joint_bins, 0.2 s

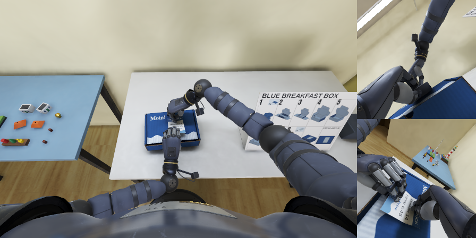R joints 44 15 -58 70 79 -67 -55, 500 16 89, -10 5 -99, -2 100 5, 0, tips 13 57 118, 21 45 123, 3 46 122, -12 48 120, -27 53 110. L joints 5 16 -70 85 -101 -70 116, 434 6 103, 91 -7 -42, -42 3 -91, 0, tips 15 -40 124, 18 -50 124, 4 -51 124, -12 -51 121, -28 -51 109. Torso joints 809. Base. Head 0 58. Camera 116 0 725, 52 0 -85, 0 -100 0

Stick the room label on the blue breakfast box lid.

128 128 128 128 128 128 128 1 128 128 129 128 128 128 128 128 128 128 128 128 128 128 128 128 128 128 128 128 128 128 0 128 133 131 128 124 131 128 127 129 128 128 128 128 128 128 128 128 128 128 128 128
